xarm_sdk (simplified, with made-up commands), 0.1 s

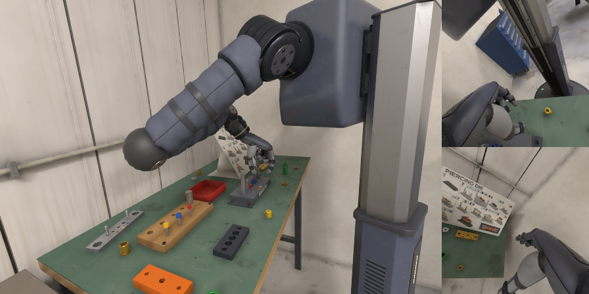R 378 -448 1212, 0 0 -100, 100 0 0, 96, tips 15 -12 123, 21 106 124, 4 106 125, -13 107 122, -28 104 102. L 217 88 968, 0 0 -100, 61 79 0, 19, tips 15 -23 124, 16 -71 125, 6 -43 74, -10 -40 66, -21 -39 59. Base. Camera -240 598 1206, 78 -59 -21, -62 -78 -8
right.set_servo_cartesian([377.7, -447.6, 1212.2, -180.0, -0.1, 90.0])
right.set_gripper_position(850)
right.move_thumb(14.9, -12.0, 123.1)
right.move_index(21.1, 105.7, 124.2)
right.move_middle(3.9, 106.3, 125.3)
right.move_ring(-12.5, 106.7, 121.6)
right.move_little(-28.2, 104.4, 102.2)
left.set_servo_cartesian([217.3, 88.1, 968.4, 179.9, 0.0, 142.1])
left.set_gripper_position(168)
left.move_thumb(15.3, -23.0, 124.2)
left.move_index(15.5, -70.8, 125.5)
left.move_middle(6.1, -43.2, 74.3)
left.move_ring(-9.8, -40.2, 66.0)
left.move_little(-21.0, -38.7, 59.3)
base.move(0.0, 0.0, 0.0)

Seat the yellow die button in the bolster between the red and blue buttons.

right.set_servo_cartesian([377.8, -447.8, 1212.1, -180.0, 0.0, 90.0])
left.set_servo_cartesian([186.8, 103.0, 932.3, 179.9, 0.0, 138.6])
left.set_gripper_position(169)
left.move_thumb(15.5, -23.4, 124.2)
left.move_index(15.4, -70.5, 125.4)
left.move_middle(6.1, -43.3, 74.6)
left.move_ring(-9.9, -39.7, 65.7)
left.move_little(-20.7, -38.7, 59.3)
base.move(-0.1, 0.0, 0.0)
